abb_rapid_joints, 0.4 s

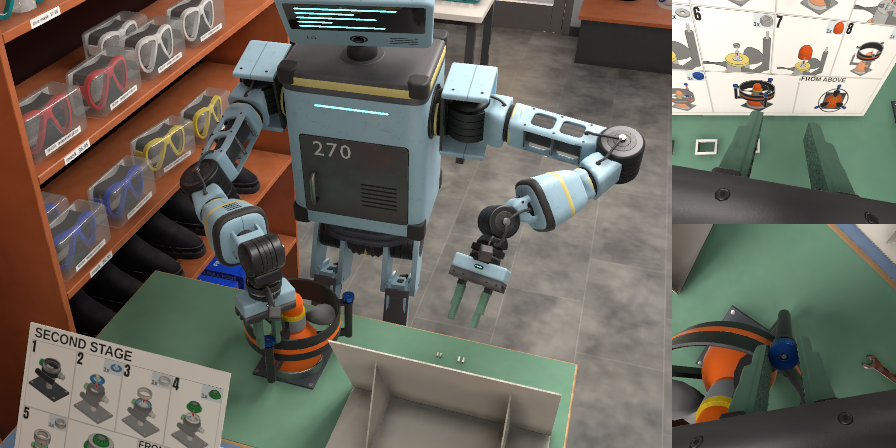R joints 81 6 -71 59 -114 95 1, 553 -43 172, 1 1 -100, 74 -67 0, 24. L joints 87 84 -99 134 40 -46 -124, 410 327 200, 65 -17 -74, -25 -97 1, 38. Torso joints 513. Base. Camera 1667 456 1259, -79 -25 -56, -30 96 -1
T_ROB_R: MoveAbsJ [81.3,5.9,-70.6,59.1,-113.8,94.9,1.4], vmax, fine, tool0;
T_ROB_R: g_MoveTo 24.2;
T_ROB_L: MoveAbsJ [87.3,84.0,-99.2,134.3,40.2,-46.1,-124.4], vmax, fine, tool0;
T_ROB_L: g_MoveTo 38.1;
Set_torso [512.7];
Set_base [0.0,0.0,0.0];

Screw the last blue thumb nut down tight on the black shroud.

T_ROB_R: MoveAbsJ [78.4,4.5,-64.3,58.8,-119.7,98.2,52.5], vmax, fine, tool0;
T_ROB_R: g_MoveTo 0.0;
T_ROB_L: MoveAbsJ [87.2,83.9,-99.3,134.3,40.1,-46.1,-124.3], vmax, fine, tool0;
Set_base [0.0,0.1,0.0];
